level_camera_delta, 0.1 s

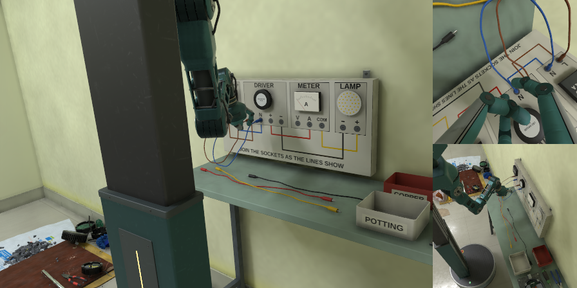R 78 321 1391, 33 65 68, 5 -73 68, 33, tips 0 30 107, 19 11 153, -19 11 152. Base. Camera 1357, -2 26 96, 100 9 0

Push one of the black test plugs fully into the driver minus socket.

R500516486495482504499t500500500i501500500m500500500 B500500500
